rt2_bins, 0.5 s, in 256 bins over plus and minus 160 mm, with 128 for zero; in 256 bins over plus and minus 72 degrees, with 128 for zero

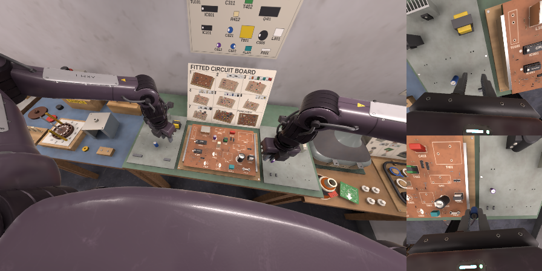R 372 -221 113, 0 0 -100, 7 -100 0, 17. L 422 232 71, 0 -1 -100, -35 -94 0, 32. Base. Camera 123 10 635, 51 8 -85, 15 -99 0

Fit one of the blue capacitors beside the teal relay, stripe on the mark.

0 116 200 134 128 129 197 239 116 178 118 128 128 161 182 128 128 128
